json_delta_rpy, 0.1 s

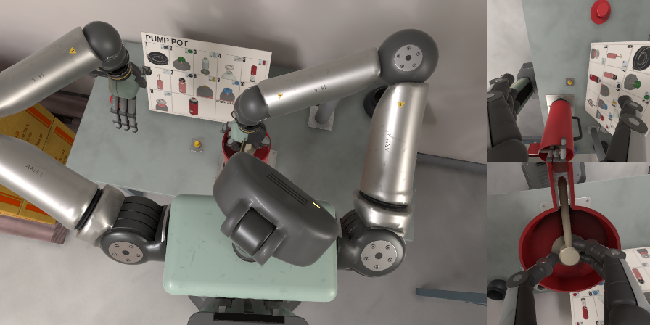R 360 17 260, 1 2 -100, 18 98 2, 30, tips 0 -25 144, 23 14 144, 0 22 146, -23 78 145. L 447 326 335, 1 0 -100, 98 -22 1, 126, tips 0 87 137, 23 -86 139, 0 -86 139, -23 -86 139. Base. Camera 0 15 1225, 30 1 -95, 5 -100 0

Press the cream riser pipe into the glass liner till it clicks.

{"right": {"grip": 0.11, "thumb": {"thumb_x": 0.0, "thumb_y": -3.5, "thumb_z": 3.0}, "index": {"index_x": 0.0, "index_y": 1.6, "index_z": 1.1}, "middle": {"middle_x": 0.0, "middle_y": 3.0, "middle_z": 1.6}}}
